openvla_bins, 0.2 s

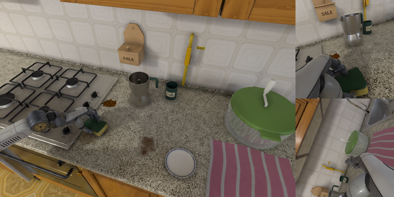R 131 229 313, -34 -77 53, 90 -11 42, 96, tips 15 -12 123, 21 106 124, 4 106 125, -13 107 122, -28 104 102. L -241 118 762, 51 62 60, -37 79 -49, 44, tips 17 -16 125, 21 -74 125, 4 -77 126, -13 -75 122, -28 -73 109. Camera 649, -1 -71 -71

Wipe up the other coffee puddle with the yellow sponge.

128 128 128 128 128 128 255 128 128 128 128 128 128 128 128 128 128 128 128 128 128 128 137 109 147 128 128 128 78 128 128 128 128 128 128 128 128 128 128 128 128 128 128 128
